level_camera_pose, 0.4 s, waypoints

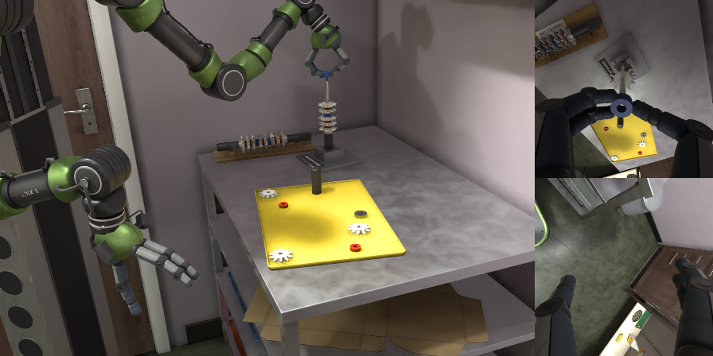R -227 531 772, 54 82 -18, 78 -57 -25, 126, tips 0 -75 146, 12 74 147, -12 74 147. L 155 361 1595, 0 100 0, 96 0 -28, 15, tips 0 16 127, 12 -16 130, -12 -17 130. Base. Camera 1435, -3 39 92, 100 7 0
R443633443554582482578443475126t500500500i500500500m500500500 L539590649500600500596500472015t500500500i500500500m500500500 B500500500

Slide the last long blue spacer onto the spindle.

L539599648496599489596501472001t500497500i500505498m500503499
